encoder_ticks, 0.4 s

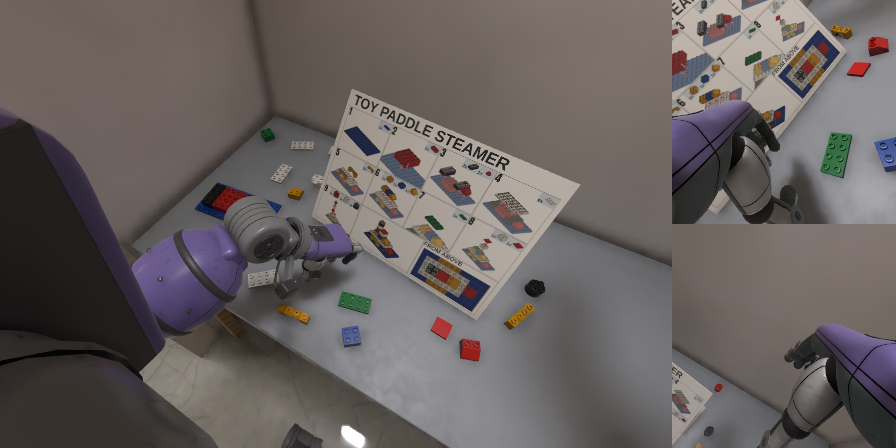R joints 132 44 -62 95 -100 107 -133, 494 -191 599, 0 0 -100, 100 0 0, 96, tips 15 -12 123, 21 106 124, 4 106 125, -13 107 122. L joints 6 30 -8 125 31 -66 -8, 357 179 75, 0 1 -100, -86 51 1, 28, tips 16 -17 107, 16 -77 109, 6 -44 74, -10 -40 66. Torso joints 474. Base. Head 30 55. Camera 127 36 613, 50 29 -82, 50 -87 0
3545,2546,1345,3132,905,3271,535,96,15,-12,123,21,106,124,4,106,125,-13,107,122,2112,2392,1954,3476,2402,1294,1960,28,16,-17,107,16,-77,109,6,-44,74,-10,-40,66,474,0,0,2048,2390,2673

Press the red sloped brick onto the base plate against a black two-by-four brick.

3543,2546,1345,3133,905,3270,536,96,15,-12,123,21,106,124,4,106,125,-13,107,122,2235,2303,1754,3421,2370,1248,1870,29,16,-16,107,16,-77,108,6,-44,75,-10,-40,67,475,0,0,2048,2390,2673
